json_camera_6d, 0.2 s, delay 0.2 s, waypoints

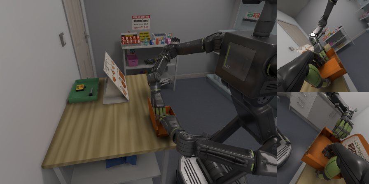R 130 136 921, 3 87 50, 16 49 -86, 59, tips 15 10 124, 20 88 125, 4 81 124, -12 79 121, -28 81 109. L 156 178 771, -7 44 90, 16 89 -43, 51, tips 15 -8 125, 21 -74 125, 4 -74 125, -13 -73 122, -28 -73 109. Base. Camera 1433, -2 -85 -52
{"right": {"position": [0.130, 0.136, 0.921], "rotation": [0.986, -0.107, 0.127, 0.163, 0.487, -0.858], "gripper": 0.059, "thumb": [0.015, 0.010, 0.124], "index": [0.020, 0.088, 0.125], "middle": [0.004, 0.081, 0.124], "ring": [-0.012, 0.079, 0.121], "little": [-0.028, 0.081, 0.109]}, "left": {"position": [0.156, 0.178, 0.771], "rotation": [0.985, -0.112, 0.134, 0.159, 0.891, -0.425], "gripper": 0.051, "thumb": [0.015, -0.008, 0.125], "index": [0.021, -0.074, 0.125], "middle": [0.004, -0.074, 0.125], "ring": [-0.013, -0.073, 0.122], "little": [-0.028, -0.073, 0.109]}, "base": [0.000, 0.000, 0.000]}

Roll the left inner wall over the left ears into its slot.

{"right": {"position": [0.134, 0.147, 0.933], "rotation": [0.985, -0.115, 0.125, 0.167, 0.516, -0.840], "gripper": 0.044, "thumb": [0.015, 0.014, 0.124], "index": [0.021, 0.085, 0.126], "middle": [0.004, 0.081, 0.125], "ring": [-0.012, 0.079, 0.121], "little": [-0.028, 0.081, 0.109]}, "left": {"position": [0.156, 0.181, 0.772], "rotation": [0.985, -0.112, 0.135, 0.167, 0.823, -0.542], "gripper": 0.034, "thumb": [0.016, -0.020, 0.124], "index": [0.021, -0.068, 0.124], "middle": [0.004, -0.071, 0.125], "ring": [-0.013, -0.071, 0.121], "little": [-0.028, -0.071, 0.109]}, "base": [0.000, 0.000, 0.000]}
